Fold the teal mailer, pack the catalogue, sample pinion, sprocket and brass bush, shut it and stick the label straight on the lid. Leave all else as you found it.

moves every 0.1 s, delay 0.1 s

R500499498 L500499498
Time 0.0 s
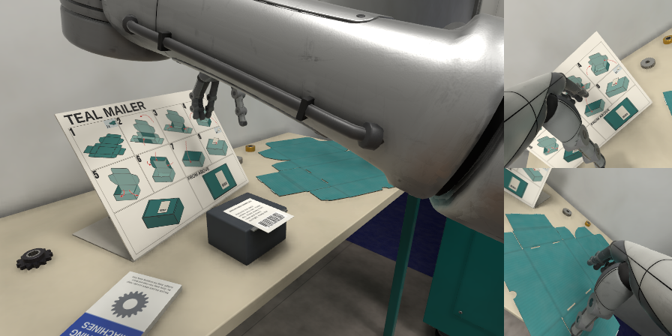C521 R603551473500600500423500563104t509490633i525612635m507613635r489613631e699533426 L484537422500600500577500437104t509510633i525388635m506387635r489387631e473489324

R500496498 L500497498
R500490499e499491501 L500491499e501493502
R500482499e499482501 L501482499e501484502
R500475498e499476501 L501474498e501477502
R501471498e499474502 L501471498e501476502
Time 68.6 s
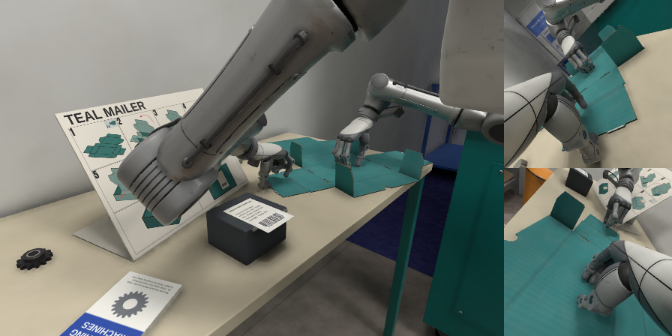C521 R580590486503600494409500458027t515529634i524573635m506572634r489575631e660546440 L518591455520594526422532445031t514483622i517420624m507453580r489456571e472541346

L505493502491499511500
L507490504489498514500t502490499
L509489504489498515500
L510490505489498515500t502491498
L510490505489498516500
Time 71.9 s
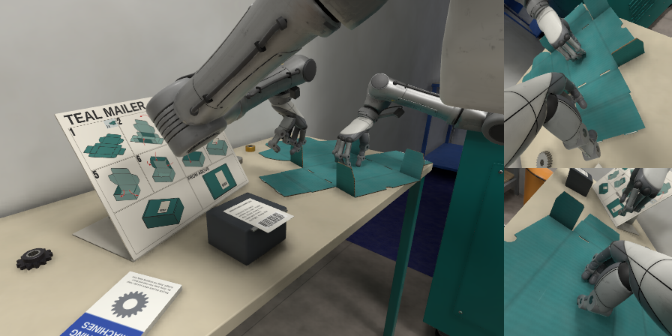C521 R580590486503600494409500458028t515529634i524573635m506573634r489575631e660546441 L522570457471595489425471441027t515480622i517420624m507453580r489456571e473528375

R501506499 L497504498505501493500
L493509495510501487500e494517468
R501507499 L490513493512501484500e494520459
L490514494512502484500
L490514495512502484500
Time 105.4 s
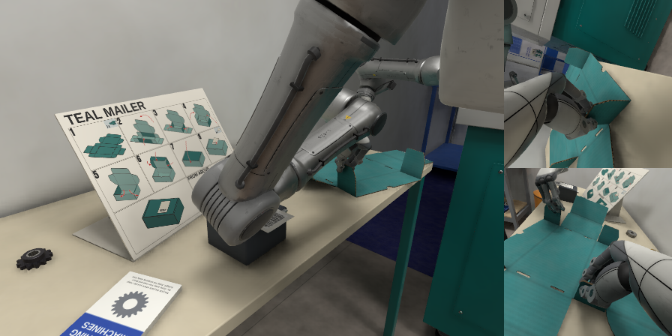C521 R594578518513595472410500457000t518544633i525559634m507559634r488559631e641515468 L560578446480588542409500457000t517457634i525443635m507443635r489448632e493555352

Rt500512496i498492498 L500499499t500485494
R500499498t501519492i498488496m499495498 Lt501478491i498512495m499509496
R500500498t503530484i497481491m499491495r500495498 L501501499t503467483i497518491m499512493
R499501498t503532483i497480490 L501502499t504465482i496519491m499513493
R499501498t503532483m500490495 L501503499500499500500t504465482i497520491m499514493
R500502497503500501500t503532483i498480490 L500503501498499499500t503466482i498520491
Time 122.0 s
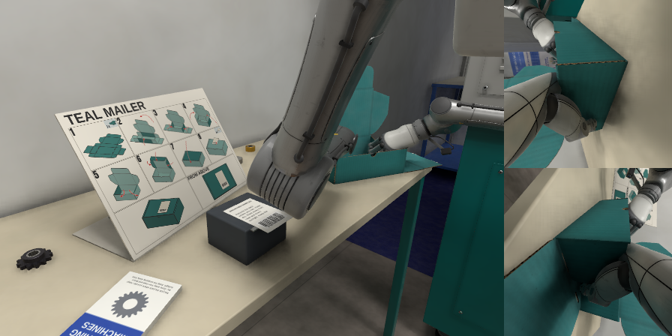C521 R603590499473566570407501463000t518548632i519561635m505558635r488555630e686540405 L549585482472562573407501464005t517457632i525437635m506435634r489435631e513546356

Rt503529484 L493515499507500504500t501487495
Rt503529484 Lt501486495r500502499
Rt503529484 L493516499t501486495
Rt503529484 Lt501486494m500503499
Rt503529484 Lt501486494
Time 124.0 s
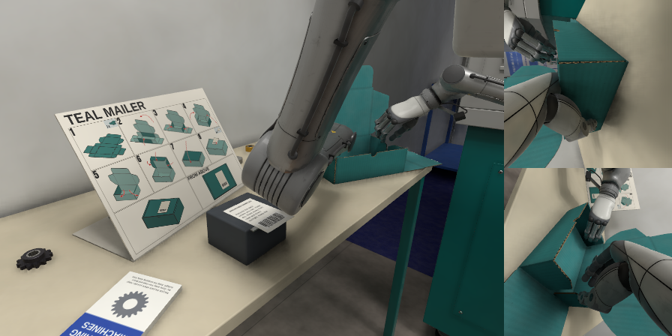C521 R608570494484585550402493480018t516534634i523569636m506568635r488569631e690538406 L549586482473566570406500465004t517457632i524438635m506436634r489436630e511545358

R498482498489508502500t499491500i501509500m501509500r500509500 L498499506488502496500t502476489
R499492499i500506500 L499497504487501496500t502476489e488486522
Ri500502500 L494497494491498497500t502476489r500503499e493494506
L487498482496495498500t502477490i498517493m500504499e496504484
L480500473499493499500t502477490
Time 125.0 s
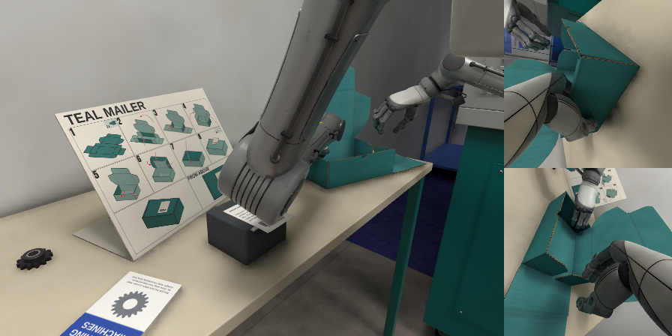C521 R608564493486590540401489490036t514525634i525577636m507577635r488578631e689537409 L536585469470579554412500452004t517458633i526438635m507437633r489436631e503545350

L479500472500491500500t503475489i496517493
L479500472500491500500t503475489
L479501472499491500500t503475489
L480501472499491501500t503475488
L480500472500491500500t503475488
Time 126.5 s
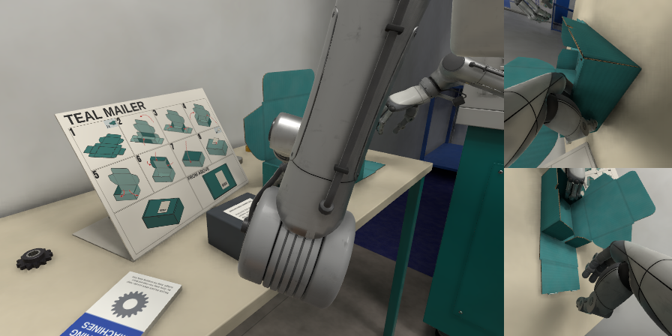C521 R608564493486590540401489490036t514525634i525577636m507577635r488578631e689537409 L516585440455579542432500427005t517458633i524438636m506436634r489436630e510549317

L498500499t503483493
R500500500
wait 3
Rt500499500i500501500
Rt499493502i499508502m499493496r500496499
Rt497482502i497520502m499480481r500481488
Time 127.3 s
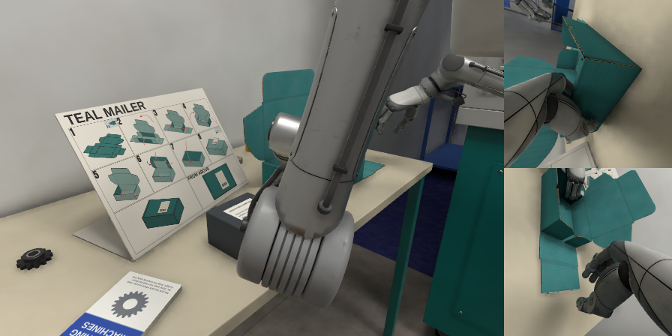C521 R608564494486590540401489490036t514525634i525577636m507577635r488578631e689537409 L515585440455579542432500427005t517458633i524438636m506436634r489435631e510549317

Rt495472500i495529499m499471461r500466466
Rt496472498i494526497m500478452r500470448
Ri494516497r501486459
Rm501498486r501498477
Rm501500495r501499492
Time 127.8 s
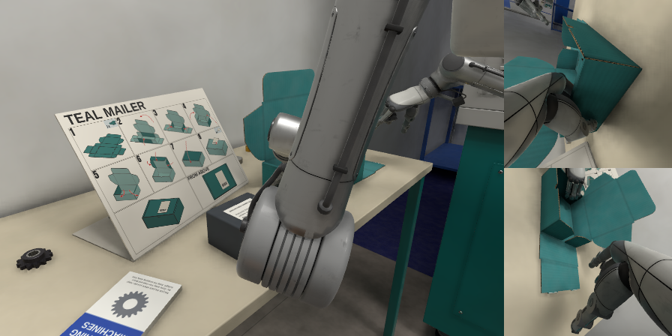C521 R608564494486590540401489490071t509492634i518611635m506547585r488542582e689537409 L515585440455579542432500427005t517458633i524438636m506436634r489435631e510549317

Rr500500494
R498499499499499500500t500502500i500499500 Lt502490496i499508497m500501499
R495501501497497500500e495500509 Lt500498500i500501500m500501500r500501500
R493502503496495501500t501504500i500499500r500501499 Lt500501500i500499500m500499500r500499500
R492503504495494502500t500504501i500501500 L499500499
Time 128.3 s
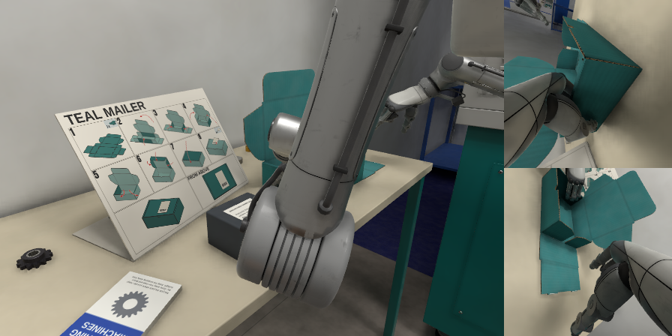C521 R607565494485591538401489489068t509492633i516606636m507547580r489543572e688537411 L515585440455579542432499427006t517459633i524438636m506436634r489436631e510549317

R492502503495494501500t500512502i500494501m500500498r500501498 L500495498499500498500
R492502503495494501500t501503500i500504499m500501500r501500500 L502484496496501495500r500499500
R492502503496494502500t501503500i500502499r500500501 L504471495492502491500t500502500i500498500m500497500r500497500
R492503503495494502500t500500499m500500501r500500501 L506462494488503488500t499507500i500492499m500493500r500493500
R492503503495494501500t501503500i500498499 L511460497487504486500t499505500i500495499m500497500r500497500
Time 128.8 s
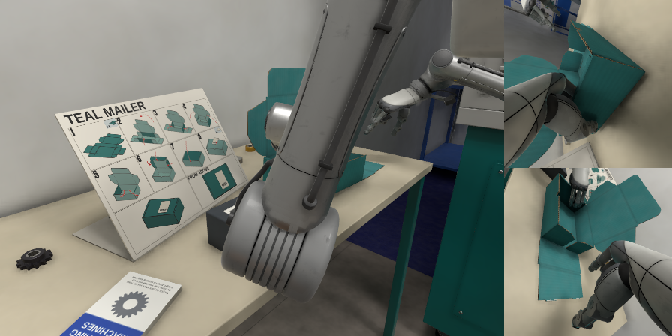C521 R603567496479593529403485479060t510499634i516605637m507547580r490543571e686535419 L517580439460584538431500428010t517461633i524436636m506434634r489434631e505548319

R492502504495494501500 L522467506486503486500t499506501i500494500m500495501r500495500
R492503503495494502500t501504500i500495500 L530481515486502487500t499507501i500495500m500494501r500495500e499498547
R493503503495494502500t501504500i500496500 L533497520488501489500m500495501
R492503504496494502500i500494500 L529513519491500492500r500498500
R492503503496494501500t501504499i500496499 L518528511t500502500m500501500
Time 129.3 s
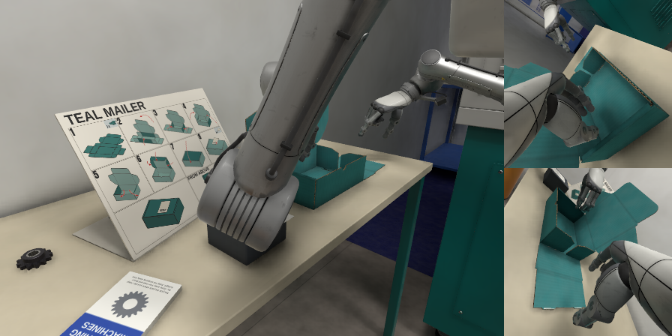C521 R598569498474595518407480471053t511504634i516600636m507547580r489544571e682532427 L529569442482596519428500431028t515470634i524427635m506425635r489425631e499545337

R491502503495494501500t501504498i500495499 L507537504499500498500
R491502502495494501500t501504497i500495497 L502541500t500501500
R491502503495494502500t501505495i500494495 L501537500
R492503503495494502500t501504495i500495495 L501525500
R493504504495494501500t501504495i500496495 L501515499
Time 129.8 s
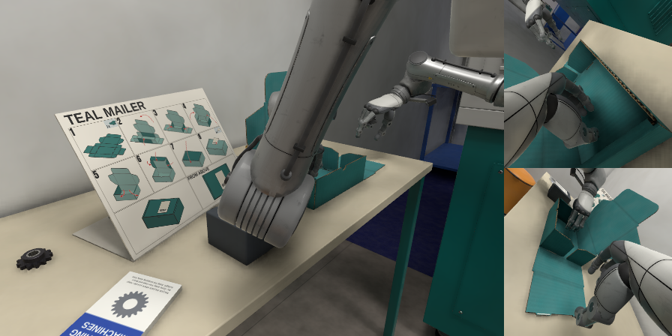C521 R594571499470595507411474463042t512511631i516591633m507547580r489544571e676530435 L534586446486598514428499431030t515472634i524426635m506426635r489425631e504547339

R492506504496494501500t501504495i500495495 L500511498
R492508504496494501500t501504495i500495495 L499511498
R492512504495494501500t501504497i500495496 Li501498501
R494520505496495501500t501503498 L497510497
R498533505497497500500i500498499 Li502496502
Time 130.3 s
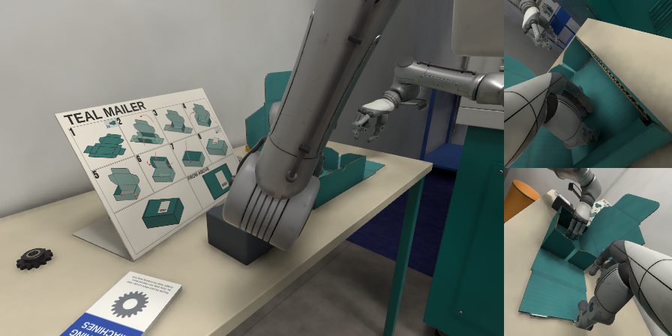C521 R590575501467594495416469456031t514517623i517583625m507547580r489544571e667527443 L535590447486598516428501431030t515473634i524428634m506426635r489425631e505547339

R501535504
R501521502t499500502i500496499
Rt500506501i501492498m500500497r500500497 Li502495503
R499499499501500500500t500501500i500501500m499500500r500499500 Li502494503
Rm500500501r500500501
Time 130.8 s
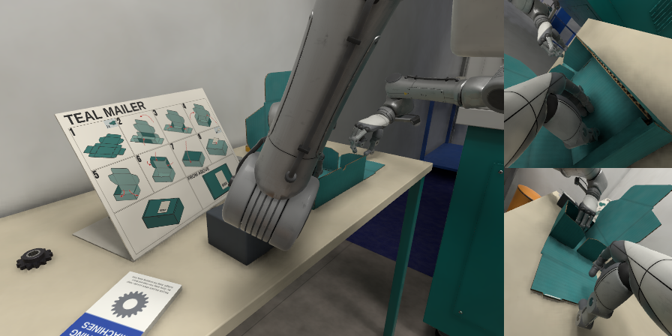C521 R590587503467594491418467454027t514520624i517578623m507547580r489544571e659526446 L535590447487598516428502431029t515473634i524429634m506426635r489425631e505548339

Ri499505501m500500502r500500502 Li502492502
Rt500499499 Li502492502
R500499500 Li502491502
R499499501
R499499501 Li502491502
Li502490502
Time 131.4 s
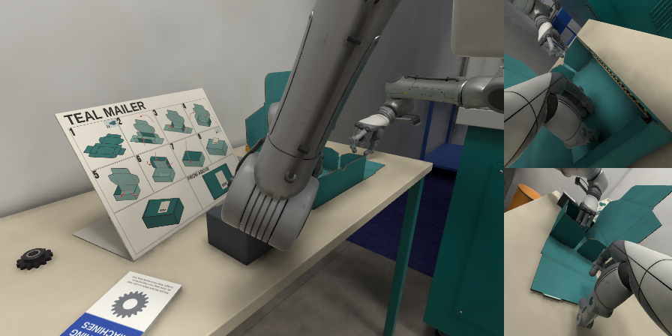C521 R590587503467594492418467454028t515520622i517581623m507547580r489544572e659526446 L535590447487598517428502431030t515473634i525428635m506426635r489425631e505548338

hold
Li502489503
hold
R501502498500498500500
R503506496500496500500 Li503488502
R503508495500496499500
R503509496500497499500
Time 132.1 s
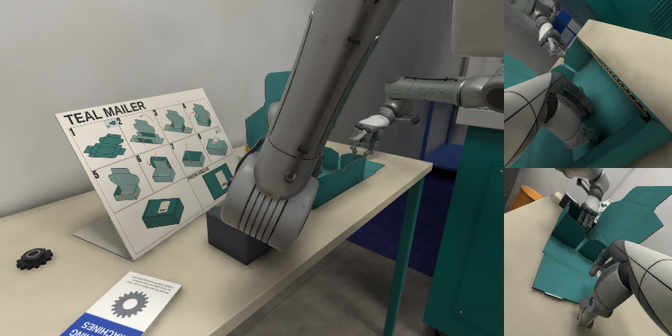C521 R591588502467594491419467452028t515520622i517581623m507547580r489544572e658526446 L534589447487598517428502431030t515473634i525428636m506426635r489425631e505548338

R501507497 Li503487502
R500506498500499500500
R497504497 Li502487502
R495502495 Li502487502
R493502493t500500501 Li502487502
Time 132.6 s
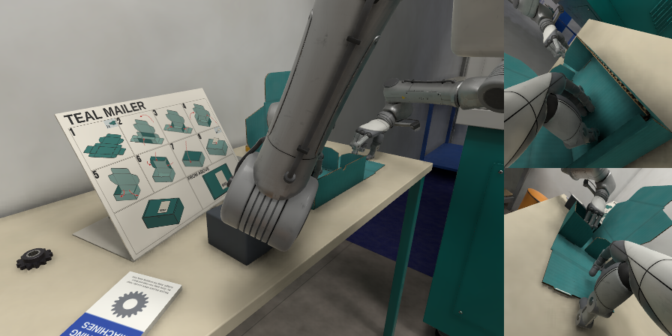C521 R591592501468594490420467449027t515520621i517581623m507547580r489544572e657526447 L534589447487598517428502431030t515473634i525427635m506426635r489425631e505547338

R493502492
R494502493 Li503486502
R496502494t501506501 Li503486503
R497502496t501509501 Li503485503
R497501496t502510501
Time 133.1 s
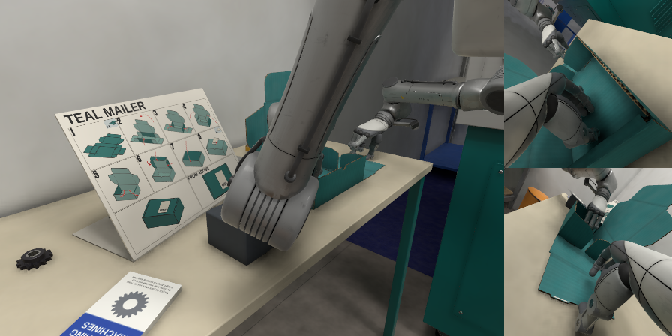C521 R589591499469595491420469449034t514514622i517581623m507547580r489544572e658527445 L534590447487598517428502431030t515473634i525428635m506426635r489425631e505547338

R497501496t502511500 Li503484503
R497501496t502513500
Rt502514499
Rt503515499 Li503483502
Rt503516499
Rt503517498 Li503482502
R496500496t503518498
R496498496t503518497
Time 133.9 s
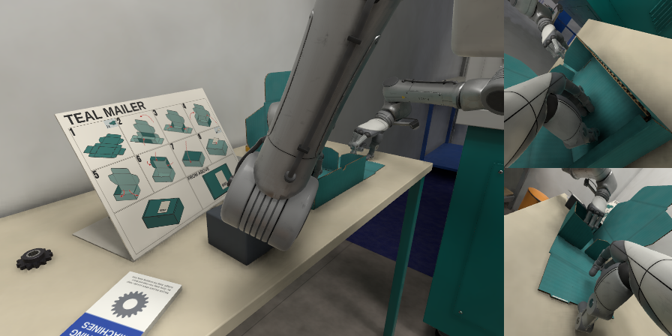C521 R590591500469594491420468449032t514515623i517581623m507547580r489544572e658527445 L534589447487598516428502431030t515473634i525428635m506426635r489425631e505547338

R496495495t503519497 Li503481502
R496493495t504520496
R495492495t504521496
R495491495t504521496
R495493495t504521496 Li503480502
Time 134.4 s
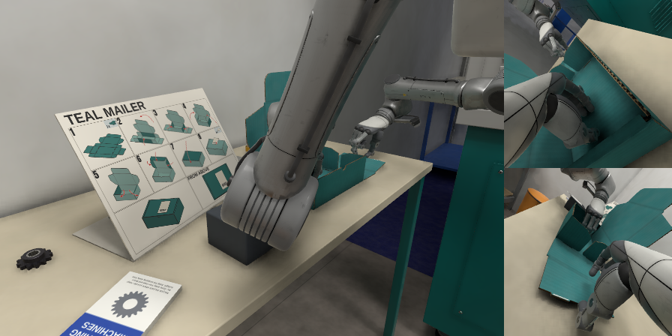C521 R590588500469594491420468449031t514517623i517581623m507547580r489544572e659527445 L534589447487598516428502431030t515473634i525427635m506426635r489425631e504547338

hold
Rt503519496
hold
Rt503517497
Li503480502
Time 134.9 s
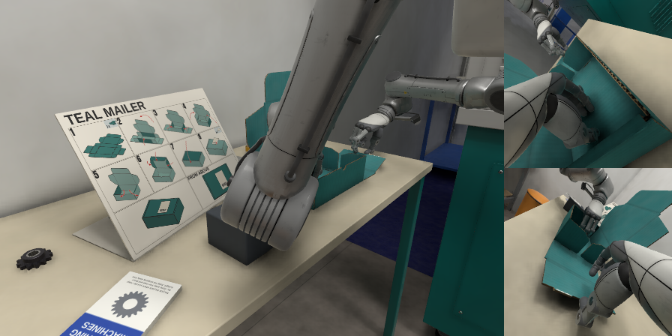C521 R590586500468594491420468449026t515522621i517581623m507547580r489544572e660527445 L534590446487598516428502431030t515473634i525427635m506426635r489425631e504547338

R494499494 Li503479502
R493494493t503515498
R492491492500500500500
R491490491500500499500t502514499 Li503479503
R489491490502501496500
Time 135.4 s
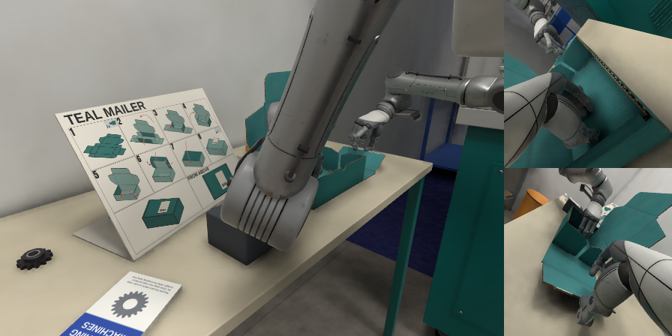C521 R589583499469595491420469449025t515523621i517581623m507547580r489544572e661527444 L534590446487598516428502431031t515473634i525426635m506426635r489425631e504547338

R487491488504501492500t502512500
R486492486506501489500t502511500 Li503479502
R484493485506501489500t502509500
R484495485506501489500t501508500
R484497485506501490500t501506500
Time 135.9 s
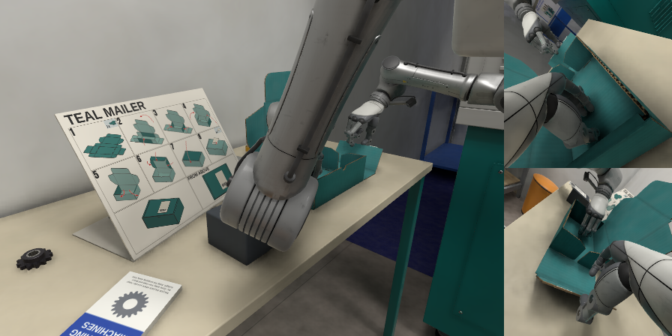C521 R585577495486599501415488448021t516526621i517581623m507547580r489544572e664528443 L534589446487598516428502431031t515473634i525426636m506426635r489425631e504547338

R484499485506501489500t501504501
R484500485506501489500t500502501
R490496491504501493500t500500501
R500488500501500499500t500498501
R511482511498500504500t499497501
